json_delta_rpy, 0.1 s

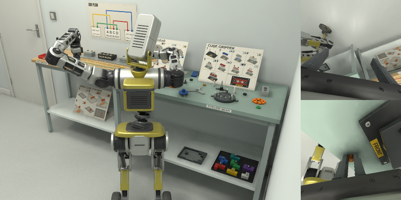R 372 5 16, -25 -21 -94, 63 -77 0, 15. L 285 425 207, 0 0 -100, 91 41 0, 110. Base. Camera -1481 -48 778, 90 -1 -43, -1 -100 0

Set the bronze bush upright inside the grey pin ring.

{"right": {"position": {"x": 0.4, "y": 0.3, "z": 3.5}, "rotation": {"roll": 0.8, "pitch": -0.9, "yaw": 0.3}, "grip": 0.11}}
